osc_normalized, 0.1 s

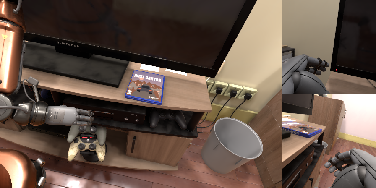R 46 -474 504, 37 -54 -75, -66 -73 21, 42, tips 13 12 104, 18 67 105, 3 67 105, -10 68 102. L 450 112 684, 13 -89 -44, -97 -1 -26, 81, tips 13 10 103, 18 -89 104, 3 -89 105, -11 -90 102. Camera -318 -450 934, 61 -40 -68, -44 -89 12

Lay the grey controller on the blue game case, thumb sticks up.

[0.006, 0.019, -0.121, 0.060, 0.030, 0.085, -0.06, 0.000, 0.000, 0.000, 0.000, 0.000, 0.000, 0.000, 0.000, 0.000, 0.000, 0.000, 0.000, 0.000, 0.000, 0.000, 0.000, 0.000, 0.000, -1.00, 0.000, 0.000, 0.000, 0.000, 0.000, 0.000, 0.000, 0.000, 0.000, 0.000, 0.000, 0.000]
